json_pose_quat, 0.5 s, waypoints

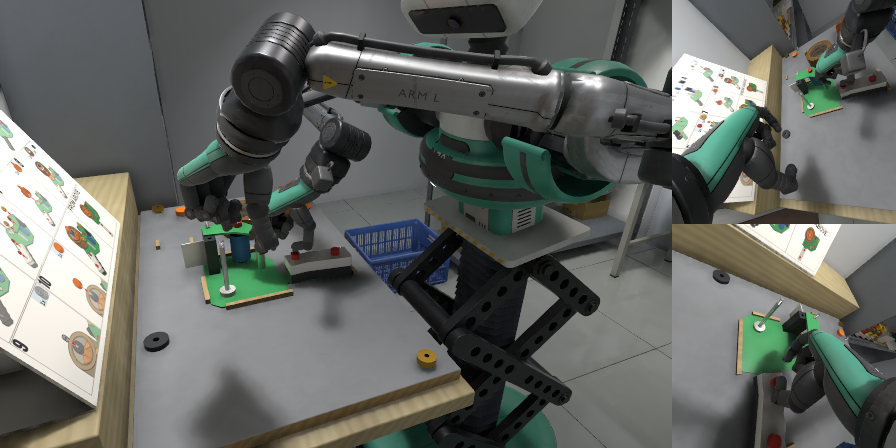R 431 -6 69, -1 0 -100, 86 -50 0, 13, tips 17 27 106, 17 67 108, 6 43 74, -10 40 66, -22 39 60. L 526 200 213, 1 -1 -100, -35 94 -1, 37, tips 15 -11 113, 15 -83 114, 7 -44 74, -10 -40 66, -21 -39 60. Base. Camera 587 643 440, -33 -84 -43, -93 36 -1
{"right": {"position": [0.431, -0.006, 0.069], "rotation": [0.000, -0.867, -0.499, 0.003], "gripper": 0.013, "thumb": [0.017, 0.027, 0.106], "index": [0.017, 0.067, 0.108], "middle": [0.006, 0.043, 0.074], "ring": [-0.010, 0.040, 0.066], "little": [-0.022, 0.039, 0.060]}, "left": {"position": [0.526, 0.200, 0.213], "rotation": [0.003, -0.180, 0.984, -0.005], "gripper": 0.037, "thumb": [0.015, -0.011, 0.113], "index": [0.015, -0.083, 0.114], "middle": [0.007, -0.044, 0.074], "ring": [-0.010, -0.040, 0.066], "little": [-0.021, -0.039, 0.060]}, "base": [0.000, 0.000, 0.000]}

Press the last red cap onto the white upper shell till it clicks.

{"right": {"position": [0.430, -0.007, 0.054], "rotation": [0.000, -0.867, -0.498, 0.001], "little": [-0.021, 0.039, 0.060]}, "left": {"position": [0.526, 0.199, 0.212], "thumb": [0.014, -0.011, 0.113], "middle": [0.007, -0.044, 0.075], "ring": [-0.010, -0.040, 0.065], "little": [-0.021, -0.039, 0.059]}}
